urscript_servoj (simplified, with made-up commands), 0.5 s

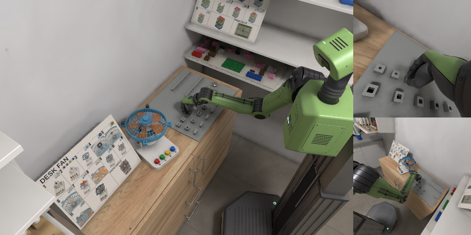R joints 14 21 89 -73 36, 549 -354 841, 0 0 -100, 81 -58 0, 10, tips 15 33 125, 23 58 126, 6 59 126, -10 40 66. Torso joints 756. Base. Camera 444 761 2041, 10 -66 -74, -99 -16 1
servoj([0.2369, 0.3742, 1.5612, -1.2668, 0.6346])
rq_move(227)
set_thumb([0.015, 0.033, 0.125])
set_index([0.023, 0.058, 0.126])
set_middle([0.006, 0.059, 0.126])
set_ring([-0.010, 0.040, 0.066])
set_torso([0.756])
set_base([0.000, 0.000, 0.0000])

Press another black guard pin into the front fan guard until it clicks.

rq_move(255)
set_thumb([0.017, 0.050, 0.118])
set_index([0.022, 0.050, 0.123])
set_middle([0.005, 0.051, 0.122])
set_ring([-0.010, 0.040, 0.063])
set_base([0.000, 0.000, -0.0002])
